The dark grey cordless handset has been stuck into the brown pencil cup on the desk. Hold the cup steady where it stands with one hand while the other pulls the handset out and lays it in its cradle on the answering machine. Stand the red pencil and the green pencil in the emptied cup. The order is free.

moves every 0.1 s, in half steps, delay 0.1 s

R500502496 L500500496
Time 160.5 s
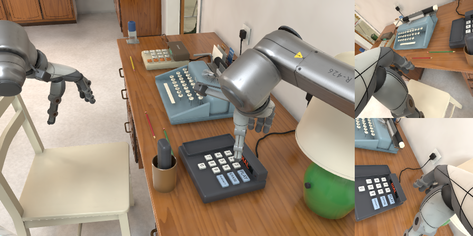C536 R542614386500600500552500585104t509490633i525612635m507613635r489613631e580559291 L436615415499600500447500415104t509510633i525388635m506387635r489387631e349611369

R482496488499498511500t500501500i500498500r500497500 L507498499504502497500t501496501i500504501m500504500r500504500
R454488475497496526500t500511503i500494502m500497501 L520498502509506496500t501493501i500507501m500507500r500507500
R433480463495494538500t500502500i500499500m500498500r500499500 L529498502514510496500t502490500i500510500m500510500r500510500
R420476458493494546500i500499500m500498500r500499500 L532498504514510496500t502491500i500509500m500510500r500510500
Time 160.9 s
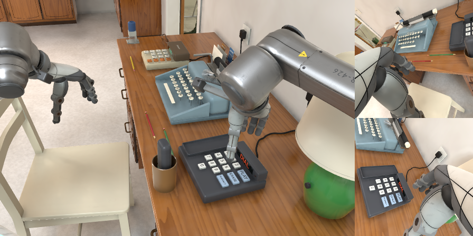C536 R533612382485599498549509586097t510496635i525609636m507611636r489611631e582561290 L440615416501600506444505417092t510503634i525396636m506394635r489394631e351612370

R414472457493492551500i500501499 L536498506516512493500t500489501i500504501m500503500r500505500
R411470458493490553500t500498500i500503499 L544498508518514492500t500501500i500499500m500501500r500501500
R411468458493490555500 L547496510523516492500t500500499i500502499m500502500r500501500
R411464458492490557500 L550494509523516492500t500486500i500507500m500506500
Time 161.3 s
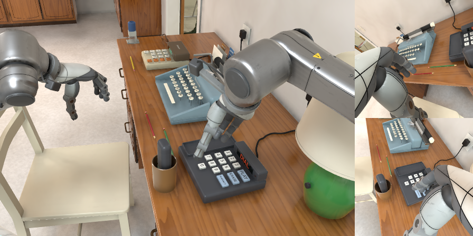C536 R511604373447584490534532588100t509492634i524606637m507610636r489610631e586568289 L451613419508598520436520426080t511497634i525401636m506400635r489399631e355616373

R415458460492492560500 L547496510523516492500t500501500i500498500m500501500
R418454462492492560500 L545498509524516493500t500503500i500499500m501500500r500501500
R425446466492494560500 L544496508525516496500t499507499m500499500
R433438472491496561500 L544496508525518496500
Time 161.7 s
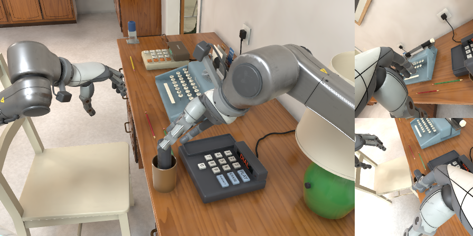C536 R495595366421559484516545588099t509492634i524606637m507610636r489610631e589579290 L459613422514593533430533437079t511496634i525401636m507401635r489400631e360622375

R447430480491500561500 L541496509525518496500
R459424487491506561500e499568513 L536498506525518496500
R472422496489510562500e499564511 L535498503526516498500
R485424503487512561500 L533498502526516498500
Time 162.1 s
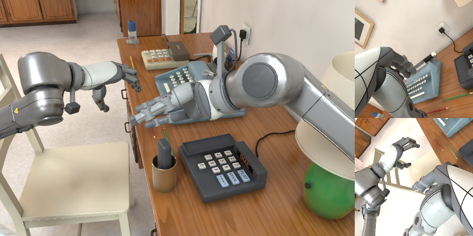C536 R485577364403520484498554584099t509492634i524606637m507610636r489610631e589589292 L468612424521585547423545454079t511496634i525401636m506401635r489401631e363627375

R499430513485514560500 L533500502526516498500
R514436521483518559500 L530502500525518500500
R527442531482520558500 L528504499525518500500
R537448536480522557500 L526502498525518500500
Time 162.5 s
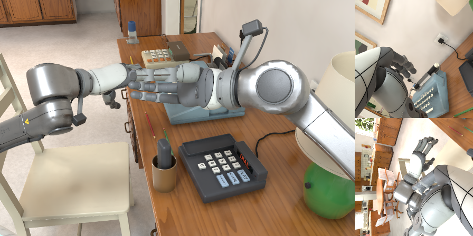C536 R488560371404473498482560578099t509492634i524606637m507610636r489610631e590599292 L476611426529574561418552475079t511496634i525401636m506401635r489401631e365632375

R547460544476524555500 L524504497525516500500
R554472548473526554500 L523506496526516503500
R559488551470526550500 L522508494526518503500
R562504553467526548500 L523508492524518502500
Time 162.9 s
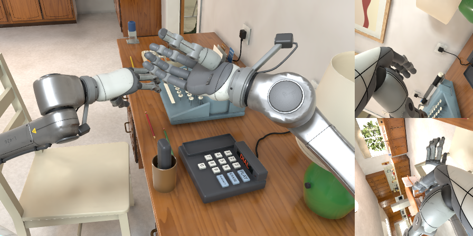C536 R499554381419445519473565571099t509492634i524606637m507610636r489610631e591605290 L480612426535564569416553493079t511496634i525401636m506401635r489401631e365636374

R566522554464526544500 L521510491523518504500
R569536554464524542500 L516512491523518504500
R567550553460522540500 L513514489525518505500
R562560550459522537500 L514514487523518504500
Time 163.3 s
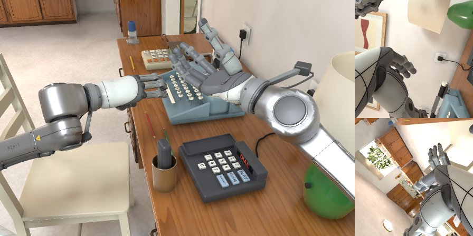C536 R514561394444433548462572558099t509492634i524606637m507610636r489610631e594606285 L484614425542553574415550513079t511496634i525401636m506401635r489401631e364637372

R555570546458520534500 L514516487523520504500
R549578540458516531500 L510520485523520504500
R541586534457512529500 L509522484523520504500
R535592528458512527500 L507522483522520505500
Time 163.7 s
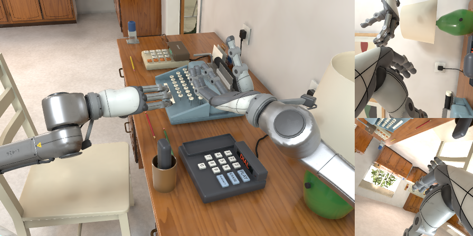C536 R527580406469443576449577537099t509492634i524606637m507610636r489610631e596601282 L487617422553540575417543536079t511496634i525401636m506401635r489401631e360637370

R527596522458510527500 L505524482522520505500
R520598518459506525500 L503526481520522504500
R513602514457504524500 L502530480520522504500
R506604510457502524500 L499530481520522504500
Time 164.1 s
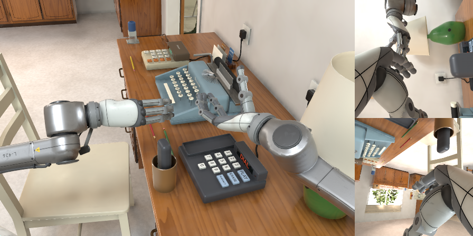C536 R531599410480460590437575519100t509492634i524606637m507610636r489610631e596600282 L489622419562531572422535552079t511496634i525401636m506401635r489401631e355631369

R498602504457500524500 L495532479519522506500
R492604498457498524500 L491536475519522506500
R484602491457494524500 L489538474518524505500
R476602485457492524500e482530524 L487540474518524505500
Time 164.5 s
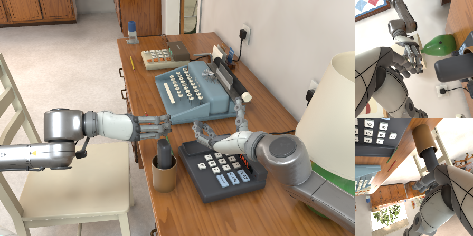C536 R529625411483490598422562493100t509492634i525606637m507610636r489610631e595603284 L487630414574523564432522570079t511496634i525401636m506401635r489401631e350622368

R468598480457488524500e479528530 L484540475518524505500
R462594474458486527500 L482542474518524505500
R453590470457482529500 L479544475515524506500
R449584468459480530500 L479542475515524506500
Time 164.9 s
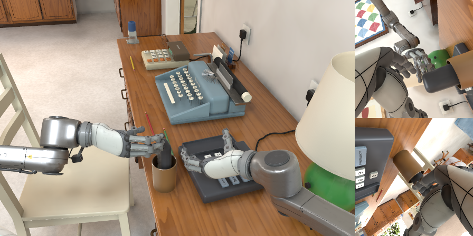C536 R522643407474513596415543471100t509492634i525607637m507610636r489610631e592608288 L484637410582518555443512581079t511496634i525401636m506401635r489401631e348613368

R444582465458480531500 L479538475513522505500
R443578462458478531500 L482532479510518503500
R447566464461480529500 L485526482508516502500
R454554468469484524500 L488524484508514502500
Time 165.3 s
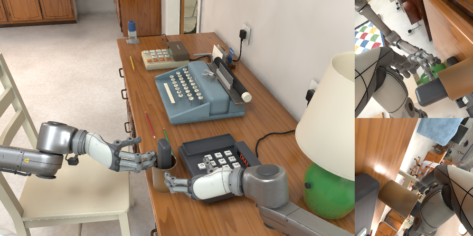C536 R509660399455532583414511449100t509492634i525607637m507610636r489610631e587617293 L480644405588515544455503589079t511497634i525401636m506401635r489401631e348609368

R469536478480488516500 L491518488507510504500
R486518488 L495510493
hold
L500500496
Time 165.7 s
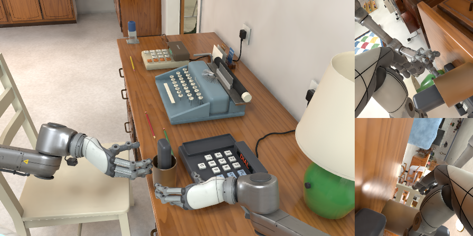C536 R505665397448535578417500444100t509492634i525607637m507610636r489610631e584620295 L479646404590516541459500591079t511497634i525401636m506401635r489401631e348608369

hold
R499500497
hold
R498500495 L500500496
hold
L498500495
hold
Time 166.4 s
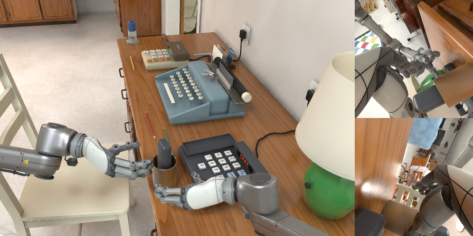C536 R505665396448535578417500444100t509492634i525607636m507610636r489610631e584620295 L479646404590516541459500591079t511497634i525401636m506401635r489401631e348608369

hold
R488508514t500502500i500503499m500499500r500498500 L518508505t500497500i500501500m500502500r500502500e534520525
R476514530t501505500i500500499m500495500r500494500 L536514513t501494500i500504500m500506500r500506500e551528537
R471516541t501508500i500496499m500492500r500491500 L544516520t501491500i500508500m500509500r500509500
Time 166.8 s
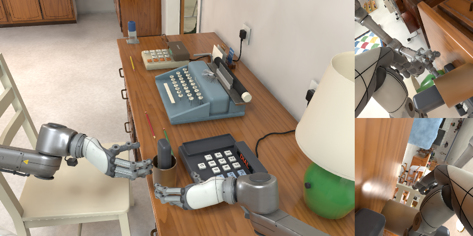C536 R503665399448535578417500444098t509494634i524607636m507610636r489609631e581621298 L482647405590516541459500591077t511495634i525402636m506402635r489402631e351610371

R473516540500502500500t502509500i500494499m500490500r500490500 L542512519t501495500i500510500m500510500r500510500
R474514536t501504500m500495500r500495500 L542508514t501495500i500504500m500505500r500505500
R476512530t501504500i501499499m500495500r500497500 L537506511500500500500t501496500i500504500m500504500r500504500
R484506516i501497500 L522504505t500495500m500501500
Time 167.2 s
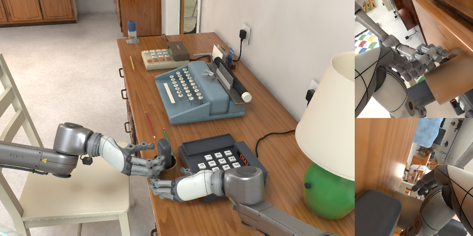C536 R497669409448535578417500445081t511503634i525600636m506600636r489599631e573624305 L492649409590516540459500591059t512487634i525411636m506412635r489412631e359614376

R494502503t500501500i500501500m500500499 L507502499t501482498i500511499m500506499
Rt500511500i499494500m500497499r500499500 Lt500499500i500502500m500501500
Rt500501500i500500499m500499500
R500502496t500502500i500499500 Lt499508501i500497500m500498500
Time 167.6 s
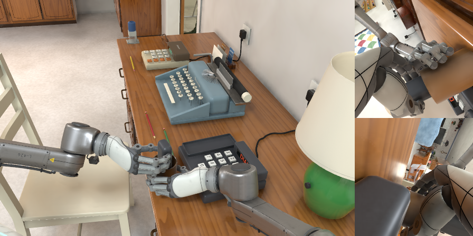C536 R496669409448535578417500445072t512509634i524597636m506597635r489598631e572624306 L493650410590516540459500591048t514480633i525416635m506415635r489413631e360615376

Rt499496500i501500500 Lt499504501
R500502496i500499500 Lt500501500
R501502494
hold
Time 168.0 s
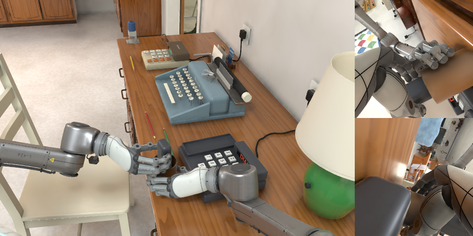C536 R496669409449535578416500445075t511505634i525597635m506597635r489597631e572624306 L492650410590516540459500591055t513485634i525414635m506414635r489413631e360615376

R500502496
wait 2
Rt500502500i500496500m500496500r500496500 Lt501496500i500503500m500503500r500503500
Rt500503500i500494500m500495500r500495500 Lt501495500i500505500m500505500r500505500
Rm500495500r500495500 Li500505500r500505500
Rt500503500i500494500m500495500r500495500 Lt501496500i500505500m500504500r500505500
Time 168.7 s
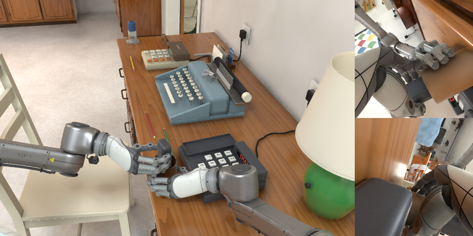C536 R496670409449535578416500445068t511507634i525592635m506593635r489593631e572625306 L492650410590516540459500591047t513481634i525418635m506418635r489418631e360615376

Rt501503500i500495500m500499500r500495500 Lt500501500i500505500m500504500r500505500
Ri500495500m500501500r500495500 Li500499500m500501500r500505500
Rt500508500m500498500r500499500 Lt501483497i499508498m500503499r500502500
Rt501526497i499487499m500492499r500497500 Lt503465491i499517496m500507498r500503499
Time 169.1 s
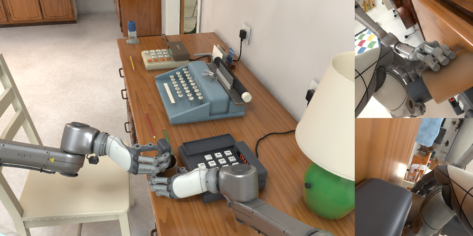C536 R496670409449535578416500445066t512508634i525589635m506592635r489590631e572625306 L492650410590516540459500591047t513483634i525420635m506420635r489421632e360615376

Rt503543491i498478497m500487498r500495499 Lt505455484i498524493m500512496r500508498
Rt504546489i498475495m500487497r500493499 Lt504457485
Rt504547488i498472495m500484497 Lt505457485i498526493m500514496r500508498
Rt504546487i498472494m500483496 Lt504457484
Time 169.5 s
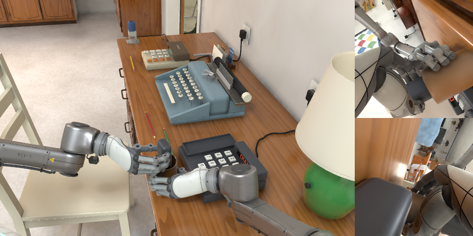C536 R496670409449535578416500445062t512511634i525588635m506590635r489590631e572625306 L492650410590516540459500591042t514479634i525421635m507421635r489421631e360614376

Rt504546487 Lt504456484
Rt504547487 Lt505456483m499513496
Rt504547488m500484497 Lt505456483
Rt504547488 L499492497501502498500t505456483
Rt504547487r500493500 L499472497501506498500t505456483
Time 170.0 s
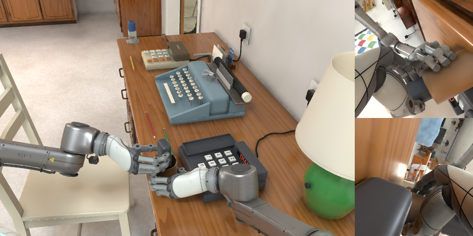C536 R496670409449535578416500445061t512511634i525587635m507589635r489590631e572624306 L492649410590515540460500591042t514479634i525422635m506421635r489421631e360614377

Rt504547487 L500448500500514500500t504456484
Rt504547487 L500428500500522500500t504456484
Rt504547487 L499414502500528500500t504456483
Rt504547487r500493499 L499410502500530500500t504456483
